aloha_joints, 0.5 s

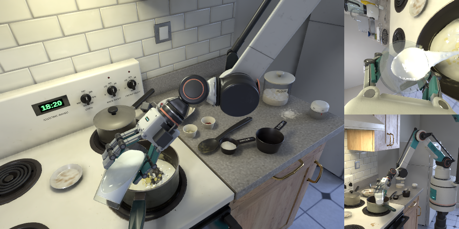R joints -8 50 150 40 46 -135, 795 226 171, 62 56 -56, -48 -30 -83, 82. Torso joints 291. Camera 554 569 589, 24 -79 -57, -97 -24 -7
[-0.139, 0.879, 2.625, 0.698, 0.810, -2.356, 0.69, 0.291]

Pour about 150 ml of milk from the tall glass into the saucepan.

[-0.123, 0.893, 2.644, 0.789, 0.808, -2.388, 0.60, 0.291]
